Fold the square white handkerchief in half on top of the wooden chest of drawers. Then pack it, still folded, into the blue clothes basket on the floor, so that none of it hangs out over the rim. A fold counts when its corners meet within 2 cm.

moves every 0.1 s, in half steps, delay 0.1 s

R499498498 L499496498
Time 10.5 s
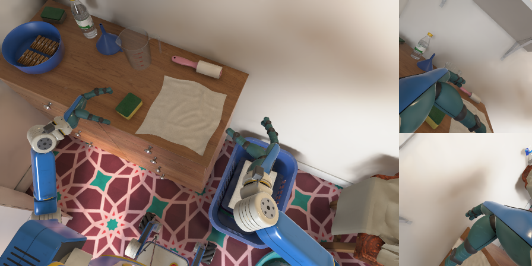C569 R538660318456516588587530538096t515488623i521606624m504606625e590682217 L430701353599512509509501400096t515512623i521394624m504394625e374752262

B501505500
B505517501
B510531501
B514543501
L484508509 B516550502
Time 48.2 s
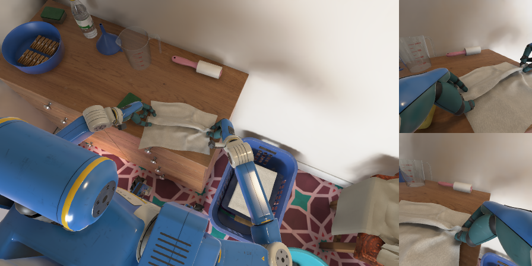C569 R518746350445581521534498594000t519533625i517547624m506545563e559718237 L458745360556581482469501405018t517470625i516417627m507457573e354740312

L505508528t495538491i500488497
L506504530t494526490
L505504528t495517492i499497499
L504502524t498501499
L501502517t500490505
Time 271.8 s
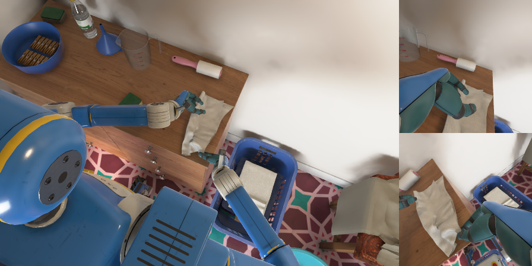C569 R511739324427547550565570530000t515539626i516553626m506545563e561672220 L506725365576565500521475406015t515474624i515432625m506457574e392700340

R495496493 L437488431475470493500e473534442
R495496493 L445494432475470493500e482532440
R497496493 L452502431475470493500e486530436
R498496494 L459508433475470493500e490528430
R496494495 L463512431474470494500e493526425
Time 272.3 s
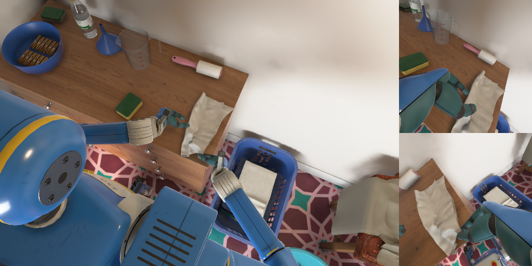C569 R510738322427547549565570530000t515539626i516553626m506545563e560671219 L491723348579561506541455421015t515474624i515432625m506457574e385708326

R496496495 L463512431474470494500e493528412
R495496493 L463510431475470493500
L464514430477472492500
R496496495 L472526434482478494500
R497496497 L482538440488486496500e483506429
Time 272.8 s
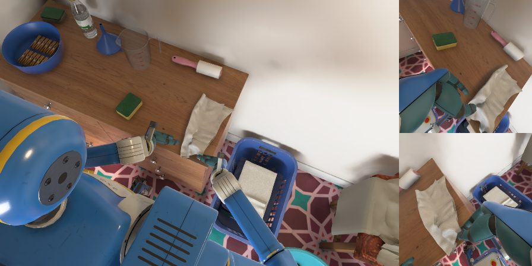C569 R510738321427547549565570530000t515539626i516553626m506545563e560671218 L483726333580558513554438443015t515474624i515432625m506457574e382714305

L490538456493492499500
L497530471
L498516486
hold
hold
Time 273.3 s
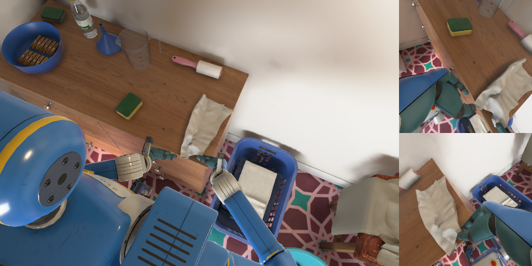C569 R509738321427547550565570530000t515539626i516553626m506545563e560671218 L480734322580558516558433453015t515474624i515432625m506457574e379715294

R497496497 L497498499
R494496490 L502506495e501500508
R490496482 L506516489e504500514
R488498477 L510522487e505500511
R487498475 L512524486e506500515
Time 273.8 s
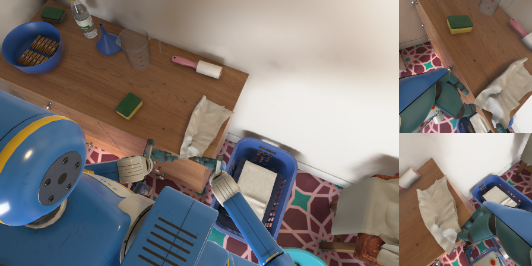C569 R508738318427547549565570530000t515539626i516553626m506545563e560670217 L481737321580558516558433453015t515474624i515432625m506457574e379715295

R489498479 L515522489e510500513
R489498485 L515520494
L517516499
R497498497 L518512501
L516510502
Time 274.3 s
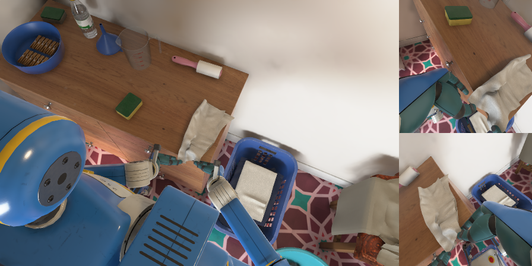C569 R507738315427547550565570530000t515539626i516553626m506545563e559670213 L486742319580558516558433453015t515474624i515432625m506457574e382715297

L512508504
L507504501
hold
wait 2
Lt500495500i500505500
hold
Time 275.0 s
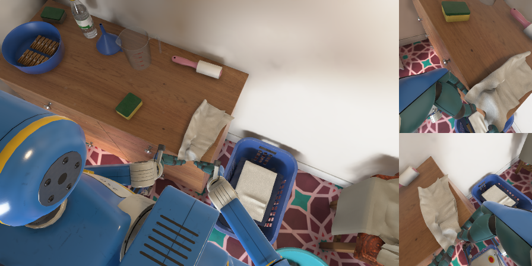C569 R507738315427547549565570530000t515539626i516553626m506545563e559670213 L488744319580558516558433453015t515474624i515432625m506457574e384715297

hold
Lt500496500i500505500
Lt500497500i500505500
Lt500497500i500505500
Lt500496500i500505500
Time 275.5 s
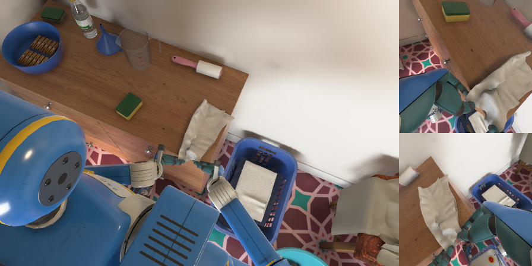C569 R507738315427547549565570530000t515539626i516553626m506545563e559670213 L488744320580558516558433453006t515468624i516439626m506457574e384715297

Lt500496500i501505500
Lt500496500i501505500
Lt500496500i501506500
Lt500496500i501505499
Lt500496500i501506499
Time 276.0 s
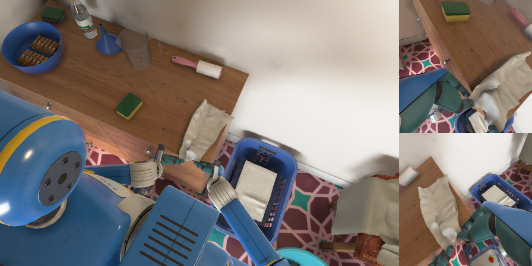C569 R507738315427547549565570530000t515539626i516553626m506545563e559670213 L488744320580558516558433453000t515463624i516445626m506457574e384715297

Lt500495500i501506498
Lt500494500
Lt500495499i500503499
Lt501492497i501507498m500500499
Lt501489496i502512496m500500497
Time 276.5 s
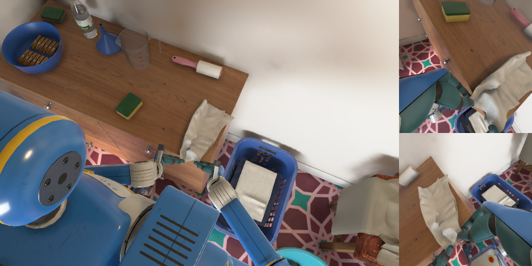C569 R507738315427547549565570530000t515539626i516553626m506545563e559670213 L488744320580558516558433453000t515462626i517446626m506457574e384715297

Lt501487495i502514495
Lt501486495m500500497
Lm500500497
Lm500500497
Lm500500497
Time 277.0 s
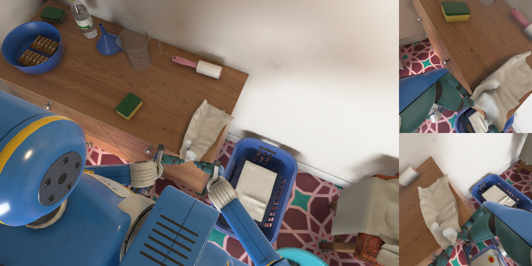C569 R507738315427547549565570530000t515539626i516553626m506545563e559670213 L488744320580558516558433453000t515462625i516448626m506456570e384715297

Lm500500497
Lm500500497
Lm500500497
Lm500500497
hold
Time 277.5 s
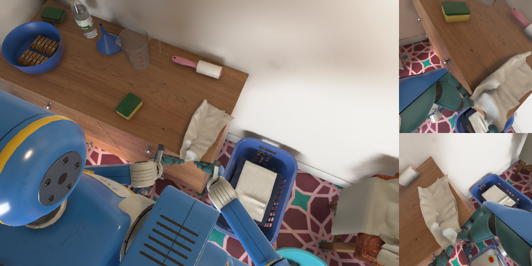C569 R507738315427547549565570530000t515539626i516553626m506545563e559670213 L488744320580558516558433453000t515462625i516448626m506456566e384715297

Lm500499498
L496496502499500498500
L491494504497500497500
L485492506494500496500
L482492508491500495500
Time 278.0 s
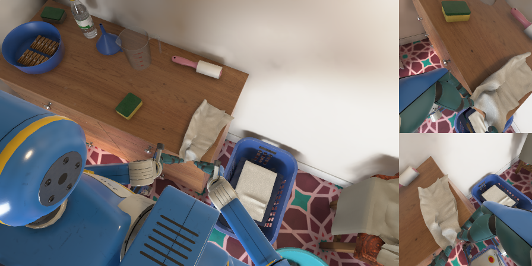C569 R507738315427547549565570530000t515539626i516553626m506545563e559670213 L487744320581557515557432454000t515462625i516448626m506455563e383715297

L482492508491500495500e481498486
L482492508493500494500e482500477
L483492507493500494500e483500475
L482492508494500496500e484498476
L482492508494500496500e486498478
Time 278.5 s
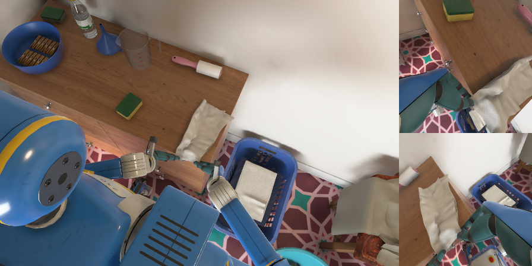C569 R507738315427547549565570530000t515539626i516553626m506545563e559670213 L483742322583554511554426459000t515462625i516448626m506455563e379715294

L483492507491500495500e486498476
L482492508491500495500e486498478
L482492508493500494500e486496478
L482494508494500496500e488496477
L482494508494500496500e491496478
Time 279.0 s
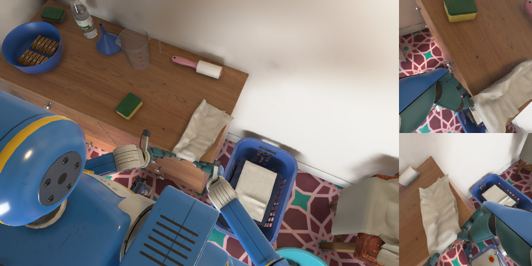C569 R506738315427547549565570530000t515538626i516553626m506545563e559670213 L480741324586551508550422464000t514463625i516448626m506455563e375714288

L483494507495498498500e492498482
R503498497 L487498505e494500490
hold
L492500501500500500500
hold
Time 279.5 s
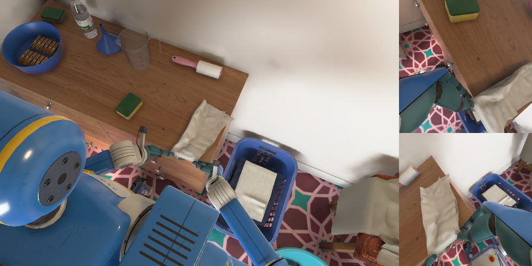C569 R506738315427547549565570530000t515538626i517552626m506545563e558670213 L479740325586550506549420466000t514464625i517449626m506455563e374714285

L492498501
Lt502485495
Lt502492497i501503498m500500502
Lt501506499i499488501m500501507
Lt501515499i498477500m500500508
Lt500518499i498476500m500501505
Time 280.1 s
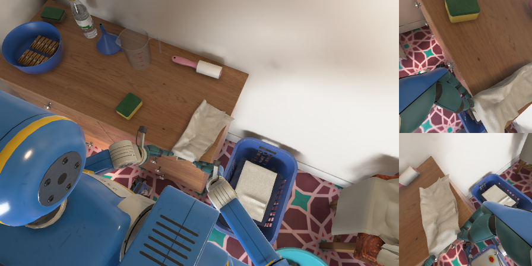C569 R506738315427547549565570530000t515538626i516552626m506545563e558670213 L478740325586550506549420466000t515465624i517445625m506456567e374714285

Lt500513500i499485500m500500502
Li500494500m500500502
Li500499500m500500504
hold
hold
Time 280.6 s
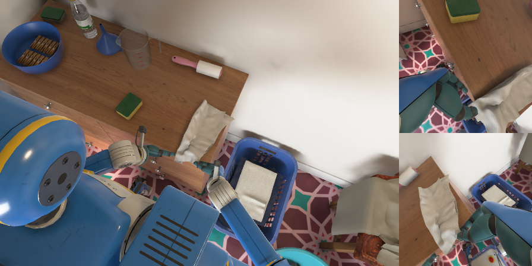C569 R507738315427547549565570530000t514538626i517552626m506545563e559669213 L478740325586550506549420466025t515481624i515425625m506456573e374714285

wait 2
L497496499
L485492495
L472486490
L462482486504502500500
L463480485510504502500
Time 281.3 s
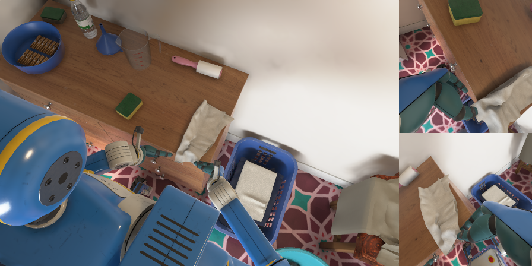C569 R507738315427547549565570530000t514538626i517552626m506545563e559669213 L475738324586550506549420466025t515481624i515425625m506456574e372713284

L478486488515506505500
L497494493519506505500e490498506
L507500497524508505500e492500527
L508502499526510504500e491500545
L506500498526510504500e490500554
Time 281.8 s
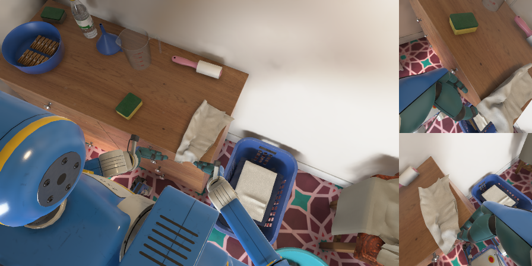C569 R507738315427547550565570530000t514538626i517552626m506545563e559669213 L472737322585552509550428451025t515481624i515425625m506456574e366712284

L506500498524508505500e494498559
L506500498524508505500e501498558
L507502497526510504500e504498557
L507502497524510505500e506498556
L507500497524510505500e511496558
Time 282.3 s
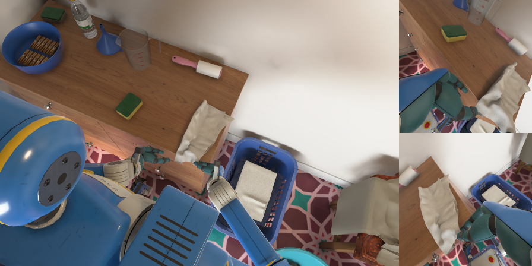C569 R507738315427547549565570530000t515538626i517552626m506545563e559670213 L474738321583553514548443433025t515481624i515425625m506456574e365712298

L506500498524508505500e515494557
L506502498526508504500e519494555
L507500497524510505500e521494550
L507502497525510507500e521496539
L505500496524508505500e520494533
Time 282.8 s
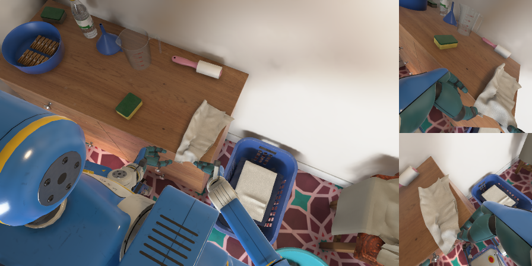C569 R507738315427547549565570530000t515538626i517552626m506545563e559669213 L476738321582554519544461419025t515481624i515425625m506456574e369710312

L503500497519506503500
L501498497512504502500
hold
hold
hold
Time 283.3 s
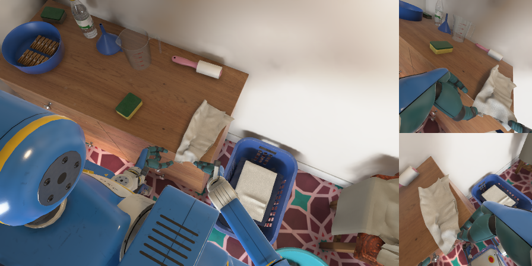C569 R507738315427547549565570530000t515538626i517552626m506545563e559669213 L477739321582553522542472414025t515481624i515425625m506456574e372710316

hold
L500488511501506502500e491498504
L501476523503512503500e482496503
L502460540507520506500e472492505
L504454550508524508500e474484526
L514460555508528508500e488474555
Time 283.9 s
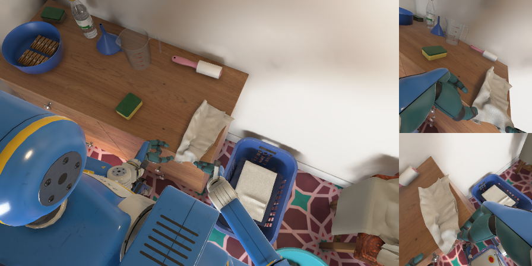C569 R507738315427547549565570530000t515538626i517552626m506545563e559669213 L478734326582556516534476409025t515481624i515425625m506456574e369709316

L526472556510530509500e502468573
L540488559510532509500e515466578
L550504557511534511500e524466579
L556510557511534511500e532464576
L558512556511534511500e537460573
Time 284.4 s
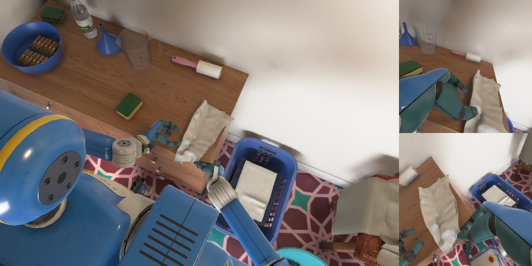C569 R507738315427547549565570530000t515538626i517552626m506545563e559669213 L486730338579561501513484402025t515481624i515425625m506456574e371702333

L560514555510534509500e540458570
L558518551510534509500e543458562
L549528540508526508500e541472541
L539538527506518504500e538488519
L527544513
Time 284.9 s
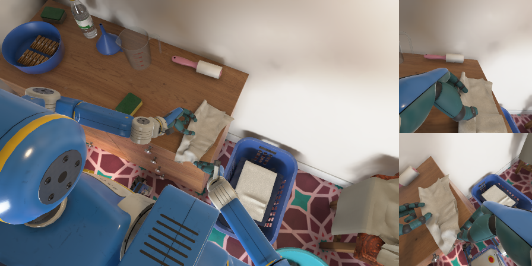C569 R507738315427547549565570530000t515538626i517552626m506545563e559669213 L502737352572568484485493401025t515481624i515425625m506456574e381693348

L519540503503504501500
L513536499
L510532498500500500500
L504520498
L499514498
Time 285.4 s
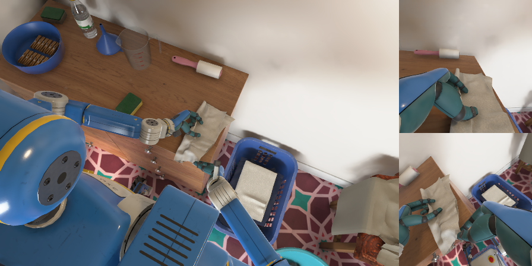C569 R507738315427547550565570530000t515538626i517552626m506545563e559669213 L506745353571568484482495402024t515481624i516427625m506456575e387695346

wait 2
Li497498501
Li497497501
hold
Rt501511496i501492497m500500501 Li497496500
Rt501499498i500504500m500499505
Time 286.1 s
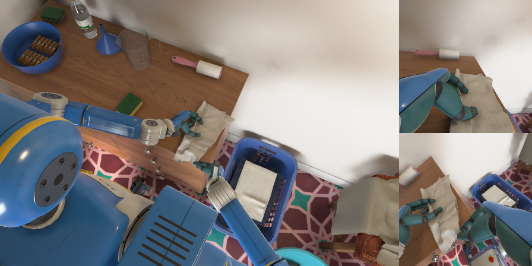C569 R506738315427547550565569530000t515538626i517552626m506545563e559669213 L506745353572568484482496402024t515481624i516428625m506456575e387695346

Rt501488499i499518501m500499509 Li497496500
Rt501485499i499519500m500501508 Li497495501
Rt500486500i499516499m500500502
Rt500493500i499506499m500500502
Rm500500502
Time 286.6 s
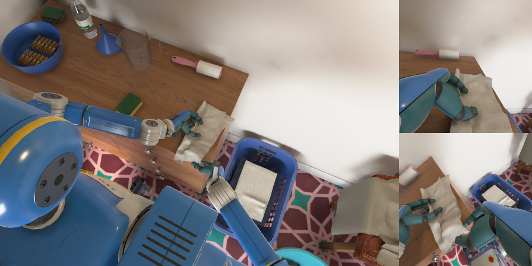C569 R506738314427547550565569530016t515526624i516569626m506545571e559669213 L506745353572568484482496402024t515481624i515427625m506456575e387695346

Li497495500
Rm500500502
Li497494500
R508494494
R518486486
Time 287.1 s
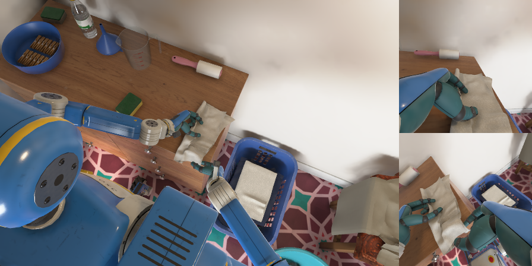C569 R506738314427547550565569530019t515523624i515571625m507544574e559669213 L506745353572568484482496402025t515481624i515427625m506456575e387695346

R529480477 L499512498
R539478473500502500500 Li497494501
R547482478497506503500 L504512500
R556488489495512504500 L509512501497498503500
R565494499493516505500e516452506 L513512501497496503500
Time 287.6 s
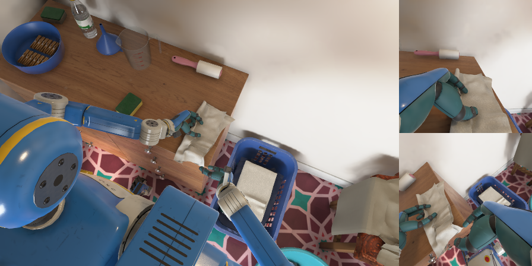C569 R515733309428547551566570527019t515523624i515571625m507544574e562658210 L507745353572568484482496402025t515481624i515427625m506456575e387695346

R566500503494518507500e513462510 L517514504i498493501
R565502505494520507500e513466510 L517514504494498502500e521500504
R560502509492520508500e511476511 L517512504494498502500e521498504
R554502514492520506500e507486512 L516514502496496502500i498492500e522500500
R547504519492520506500 L516514502e520502496
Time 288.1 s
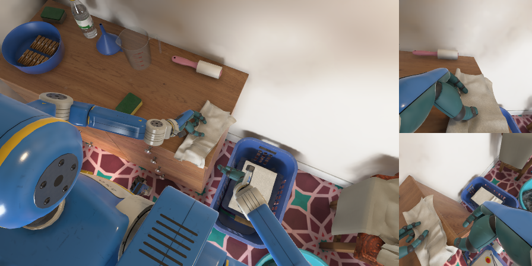C569 R531733310434547559565575513019t515523624i515571625m507544574e565648212 L510745353572568486485495401025t515481624i515426626m506456575e391696346

R536506524492520506500 L514514503497498503500i499493500e517504495
R528506530492520506500 L514512503e517504495
R519506535492520508500 L512512504497498503500e516502498
R515506537492522508500 L512512502496496502500
R512506538492520506500 L512512502
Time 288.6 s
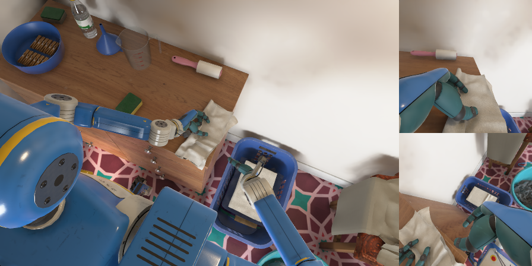C569 R539735317443547567561579496019t515523624i515571625m507544574e566651215 L514745354572569488487496401025t515481624i515426625m506456575e395696345

R512506538493520505500 L512512502
R512506538493520505500 L512512504496498502500
R512506538492520506500 L512512504
R511504537492518506500 L512512502
R508504529493516505500 L509512501
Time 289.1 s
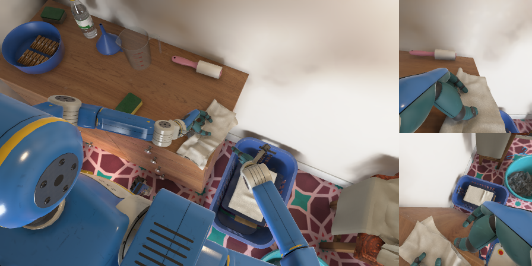C569 R542736326452549573556581483019t515523624i515571625m507544574e565661221 L516745355572568489489496401025t515481624i515425625m506456575e398697344

R505504517497510503500
L502512499
R501500502
hold
hold
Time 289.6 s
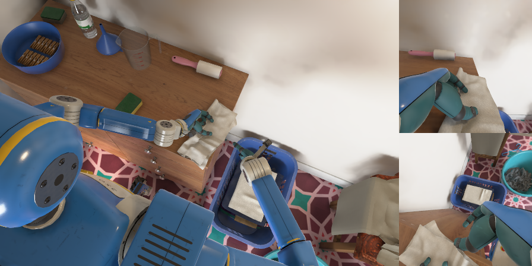C569 R543737330456550575552582477019t515523624i515571625m507544574e565665224 L517745355572568489489496401026t515481624i515425625m506456575e399697344

hold
L500512500i497495501
hold
R503500501 Li497496501
hold
Li498496500
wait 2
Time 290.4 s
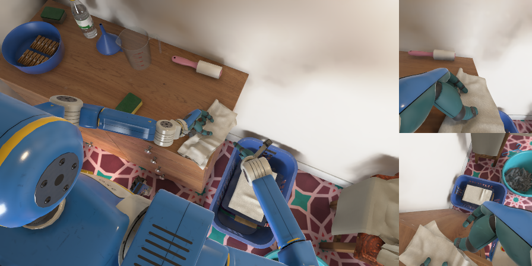C569 R544737330456550575552582477019t515523624i515571625m507544574e565665224 L517745355572568489489496401025t515481624i515425626m506456575e399697344

hold
R502498506501496497500t500505500i500495500 L494512502
R503498512504492494500 L491514504
R504498516505490491500t500505500i500495500 L485514506497498503500
R502496516505488491500t500505500i500495500 L482514508i498496500
R502494516507488491500t500504500i501495500 L479512511
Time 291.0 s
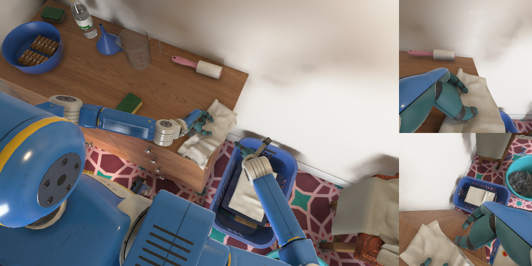C569 R544738332454550574557580481012t515528624i515566625m507544574e565666225 L517745355572568489488496401025t515481624i516426626m506456575e398697344

R501494517507488491500t500504500i501495500 L477512512
R501496517507488491500t500504500i501495500 L477512512
R501496519507486491500t499504500i500495500 L477512512e488494507
R503494518507486491500t499505500i500495500 L477512512i496495500
R503494518505488491500t499505500i500495500 L477514512i496494500
